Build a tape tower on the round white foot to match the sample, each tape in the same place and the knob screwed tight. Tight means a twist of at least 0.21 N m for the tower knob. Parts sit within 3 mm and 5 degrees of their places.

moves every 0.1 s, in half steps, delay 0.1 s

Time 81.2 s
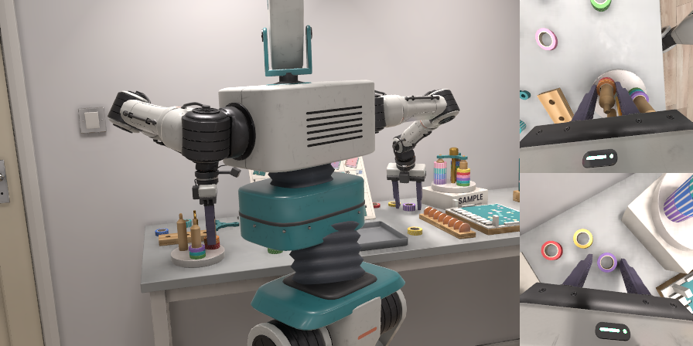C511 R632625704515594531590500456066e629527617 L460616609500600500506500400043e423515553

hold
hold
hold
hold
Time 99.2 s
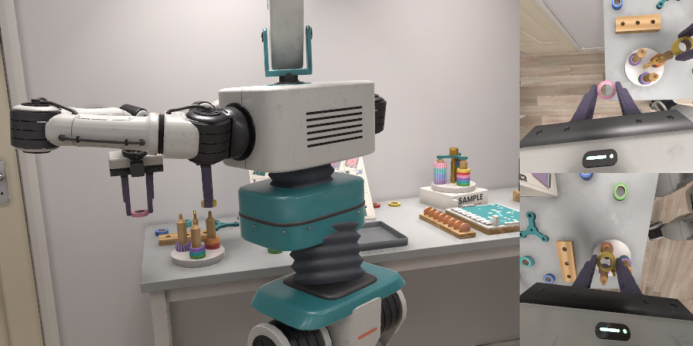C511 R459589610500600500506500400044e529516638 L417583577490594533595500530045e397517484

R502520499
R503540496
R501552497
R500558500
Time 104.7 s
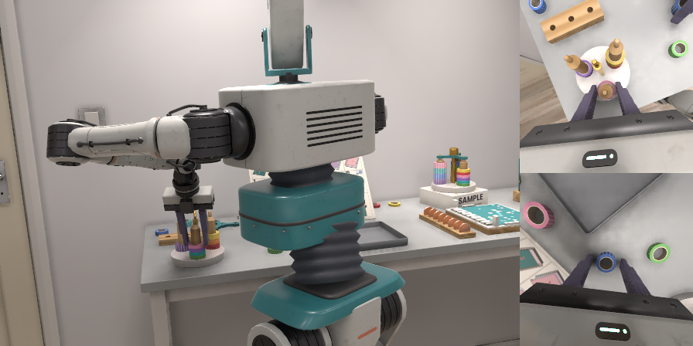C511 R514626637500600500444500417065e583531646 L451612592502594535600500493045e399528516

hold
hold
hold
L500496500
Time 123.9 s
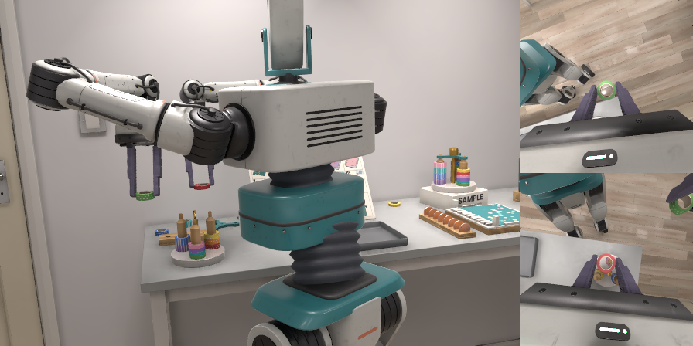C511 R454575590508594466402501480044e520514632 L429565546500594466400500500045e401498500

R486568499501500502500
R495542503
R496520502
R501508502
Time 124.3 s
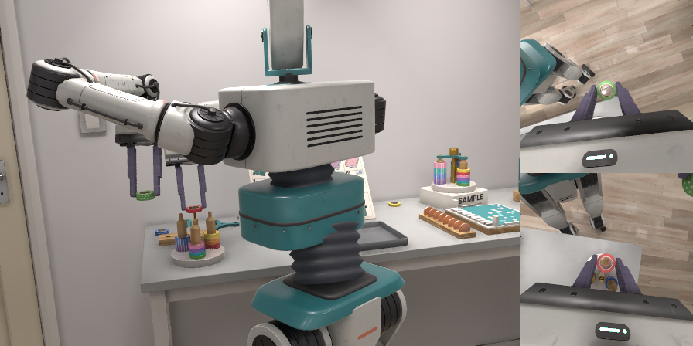C511 R451586589507594466402500480044e519519631 L429565546500594466400500500045e401498500

R501504502
hold
hold
hold
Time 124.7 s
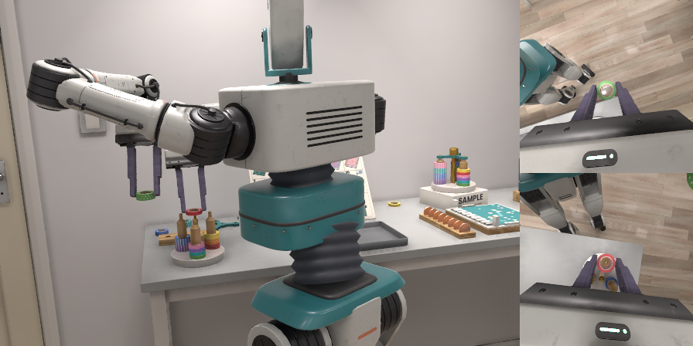C511 R451588589507594467402500480044e519520631 L429565546500594466400500499045e401498500

R500518500
R500538500
R500550500
R500554500
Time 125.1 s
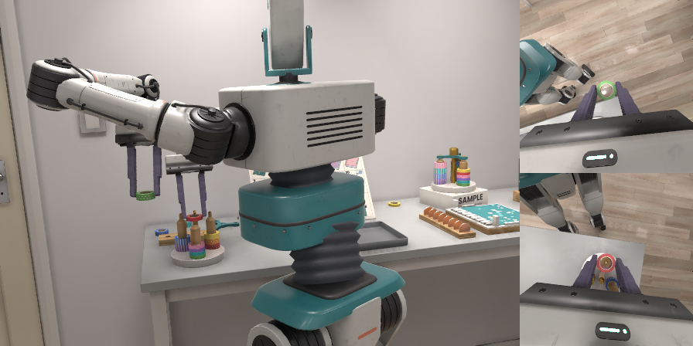C511 R451595589507594466402500480044e518523631 L429565546500594466400500500045e401498500

R500560500
R500560500
R500548500
R500530500e499508498
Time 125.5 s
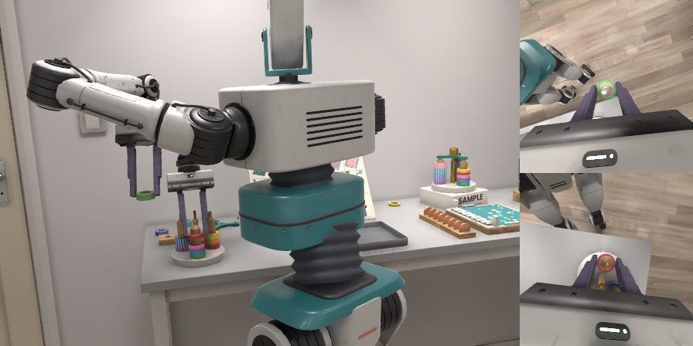C511 R451607589507594466402501480044e518530631 L429565546500594466400500500045e401498500

R500514500
R500504500500500500514
R500502500500500500512
hold
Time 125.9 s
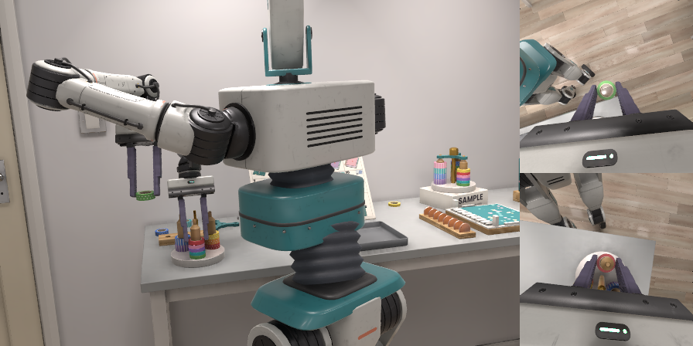C511 R451609589507594466402500480044e517530631 L429565546500594466400500500045e401498500

hold
hold
hold
R498494501
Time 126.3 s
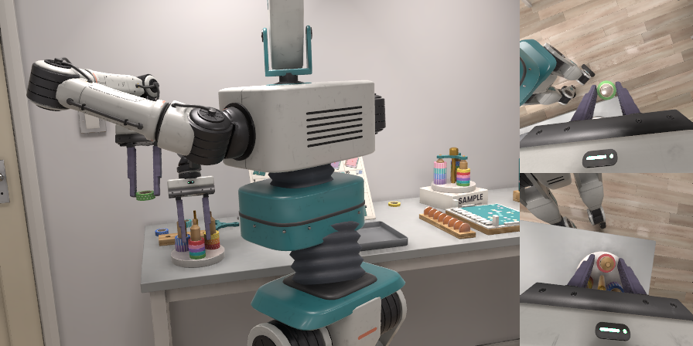C511 R451609589507594467402500480056e517530630 L429565546500594466400500500045e401498500

R498472501
R500446500
R505422502500496500500
R510410506500490500500
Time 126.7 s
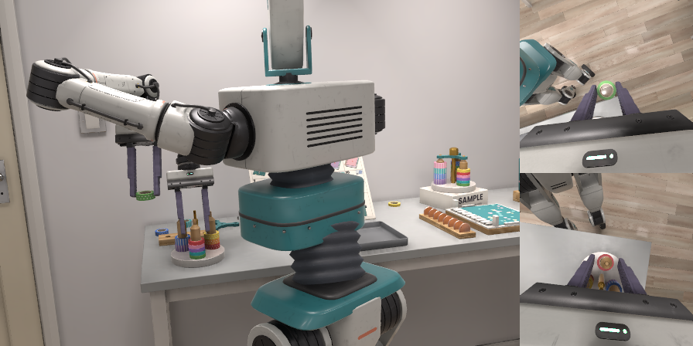C511 R451598589507594467402500479056e518524631 L429565546500594466400500500045e401498500

R532418522500480500500
R556436538500472500500
R578460549500470500500
R590476554499468498500 L502498504
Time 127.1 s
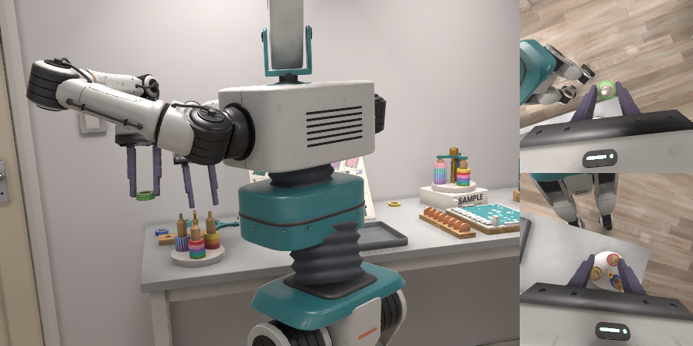C511 R462584597512594469408499462056e527517637 L429565546500594466400500499045e401498500

R596488558499468498500 L508486519501508502500
R600496556499468498505 L516476539501518502500
R600502553499466498500 L530482566500526500500
R600504553499466498503 L539494588500530500500
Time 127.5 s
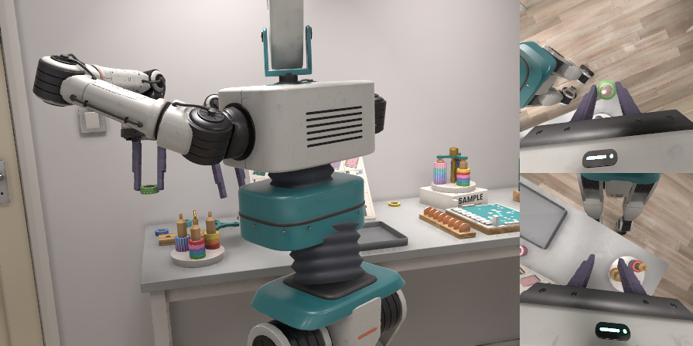C511 R484582609520594473420499440056e544516644 L432562555496594466401500511045e404495510

R600504553501468497500 L545504598500534500500
R601504551501468497500 L546512600502536499500e548496604
R600506549499466498500 L548520599502536499500e554500598
R600506549499468498500 L547526597503536501500
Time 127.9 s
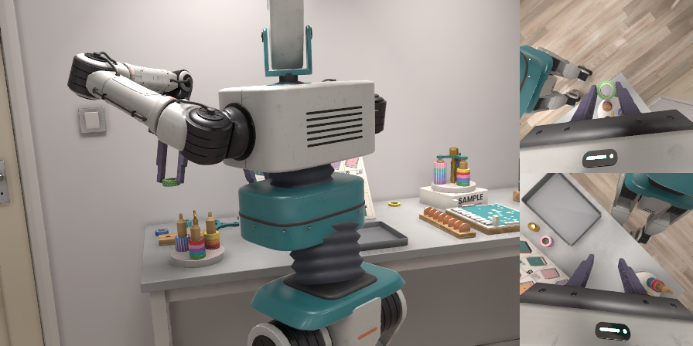C511 R506583620526594478438499422059e562517648 L442564576488594467407501537045e414494533

R600506549501468497500 L548534595503536501500
R602506548502468499503e584500492 L547542593502536499500
R599506547500468500500e590500486 L545550589502536499500
R599506547499468498504 L541558582503534501500
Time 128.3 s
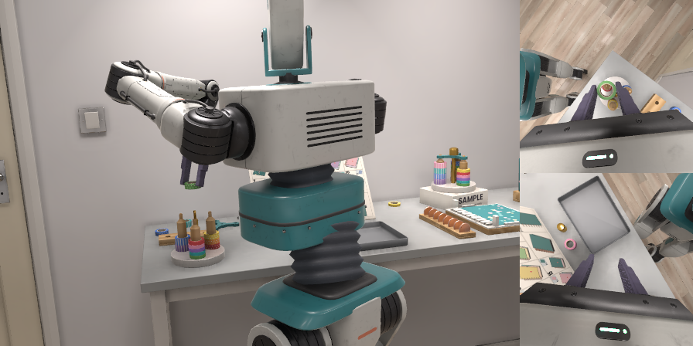C511 R528584631530594486458500409062e582518646 L453573597480594472420501561045e428500552

R599508550501468497500 L533566571503532501500
R599508550501468497500 L524566555503528501500
R599508550499466498500 L512550532503518501500
R597508551500466500500 L504528512
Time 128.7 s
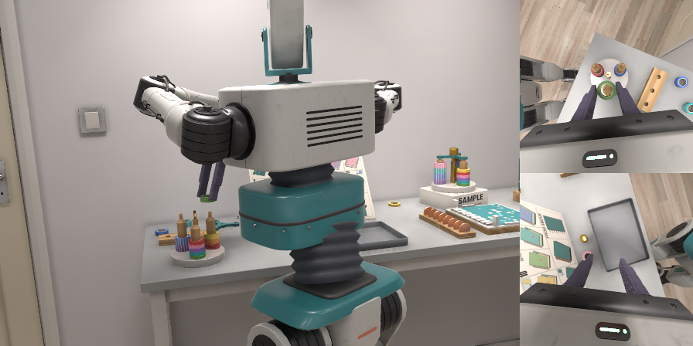C511 R550586642533594493482499402063e602521640 L459586609474594477434500575045e438509561

R596508553502468499505 L499514503
R595508556502468499503
R595508556500468500500
R593510557500468500500
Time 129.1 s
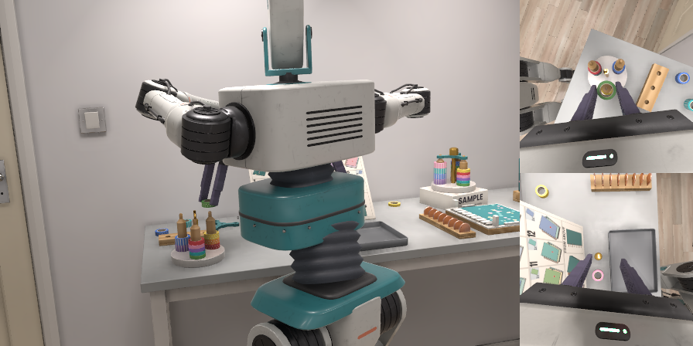C511 R571588654533594502506499400065e619524628 L458588609474594478434500575045e438510561

R591510561501466497500
R588510564501466497500 L500502500
R586510568502468499500e536512452
R585512571503468501500e529512457 L500500500
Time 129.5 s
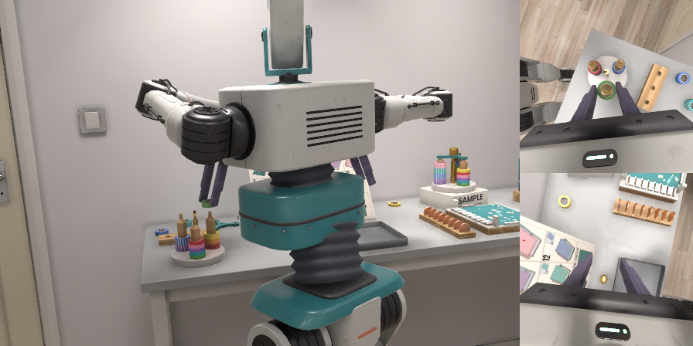C511 R591590668532594510531499405066e629527617 L458588609474594478434500575045e438510561

R579512573502466499500e518510470
R575512578502466499500e509506484
R570514585502468499500
R565516590502468499500
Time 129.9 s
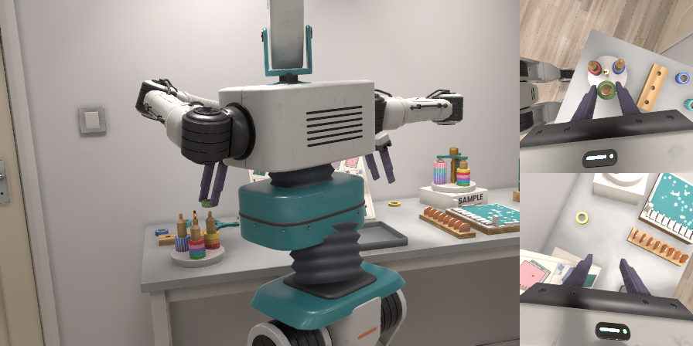C511 R606593683529594516550499414066e632528612 L458588609474594478434499575045e438510561

R556518593503466501500
R549522596503466501500
R542528600503468501500
R532538599503468501500
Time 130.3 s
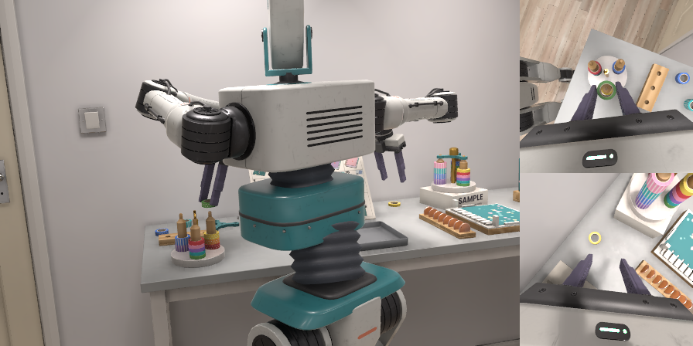C511 R620599705523594524572499431066e628527619 L459588609474594478434499575045e438510561

R523552590502470499500
R515562576502476499500
R506552549504486500500
R499536523 L500500500499500498500
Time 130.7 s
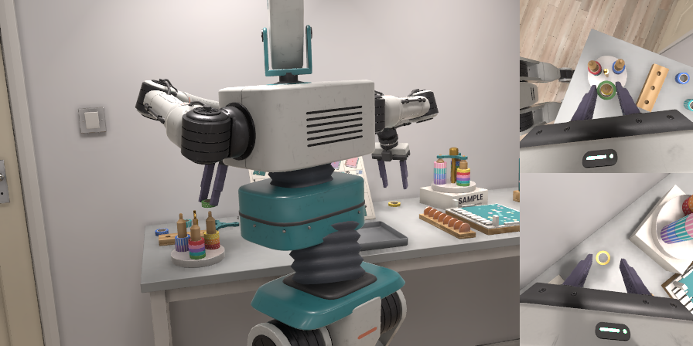C511 R624610720519594527583499444066e617527629 L458588609474594478434499575045e438510561

R496520509
R496510505
hold
hold
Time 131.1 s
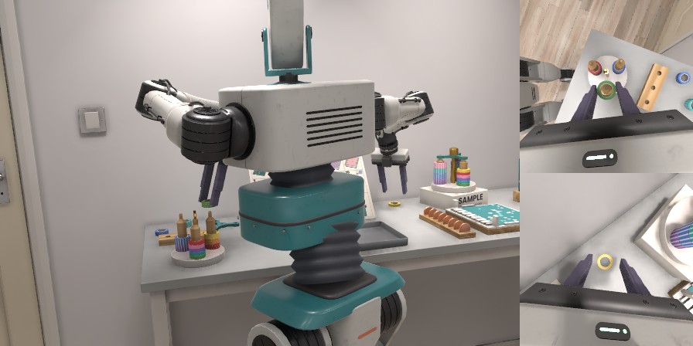C511 R624613722519594529583500445066e616528630 L458588609474594477434500575045e437510561

hold
L498524496
R498504501 L499548494
R498522501 L500564496
R497542499 L500566500
